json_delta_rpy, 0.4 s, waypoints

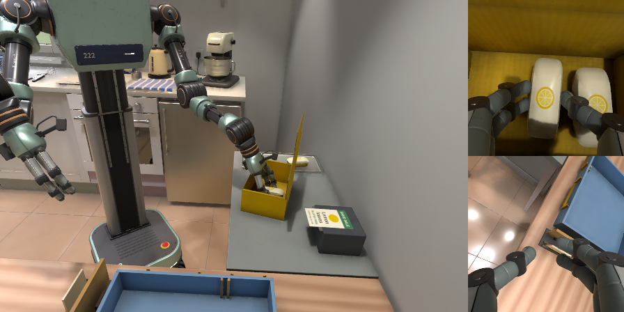R 637 -257 220, 40 33 -86, 92 -11 38, 23, tips 0 -21 145, 12 20 146, -12 20 146. L 680 314 28, 40 30 -87, 59 -80 0, 31, tips 0 24 145, 12 -24 146, -12 -25 146. Base. Camera 1226 -259 562, -71 54 -46, 59 81 4

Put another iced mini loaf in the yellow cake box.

{"right": {"position": {"x": 0.5, "y": 0.8, "z": 0.1}, "rotation": {"roll": -0.1, "pitch": 0.0, "yaw": 0.0}, "grip": 0.19, "thumb": {"thumb_x": 0.0, "thumb_y": -0.3, "thumb_z": 0.1}, "index": {"index_x": 0.0, "index_y": 0.4, "index_z": 0.1}, "middle": {"middle_x": 0.0, "middle_y": 0.4, "middle_z": 0.1}}, "left": {"position": {"x": 3.7, "y": -5.1, "z": -4.0}, "grip": 0.26, "thumb": {"thumb_x": 0.0, "thumb_y": 1.6, "thumb_z": 0.0}, "index": {"index_x": 0.0, "index_y": -1.6, "index_z": 0.1}, "middle": {"middle_x": 0.0, "middle_y": -1.9, "middle_z": -0.1}}, "base": {"forward": 0.2, "left": -1.1, "turn_left": 0.0}}
